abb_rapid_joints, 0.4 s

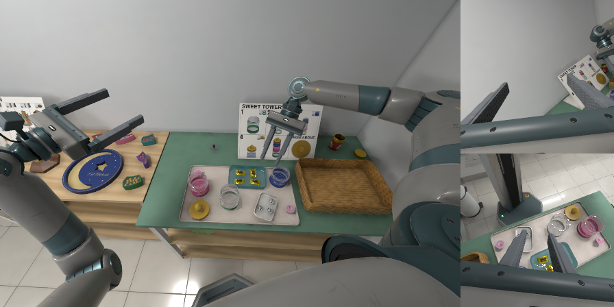R joints 75 66 -85 102 -61 83 -93, 470 -319 1063, -35 49 -80, 82 58 -1, 46. L joints 30 4 10 127 64 -85 145, 623 103 1296, 59 -80 -7, -79 -56 -24, 128. Torso joints 858. Camera 129 -30 1580, 61 -23 -76, -36 -93 0
T_ROB_R: MoveAbsJ [75.0,65.6,-85.5,102.0,-60.8,83.3,-93.3], vmax, fine, tool0;
T_ROB_R: g_MoveTo 46.2;
T_ROB_L: MoveAbsJ [29.8,4.4,9.6,127.3,64.2,-85.0,145.3], vmax, fine, tool0;
T_ROB_L: g_MoveTo 128.0;
Set_torso [857.7];

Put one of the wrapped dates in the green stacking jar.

T_ROB_R: MoveAbsJ [64.6,65.2,-87.1,98.2,-64.5,56.7,-76.8], vmax, fine, tool0;
T_ROB_L: MoveAbsJ [29.7,4.4,9.7,127.2,64.2,-84.9,145.1], vmax, fine, tool0;
Set_torso [858.5];
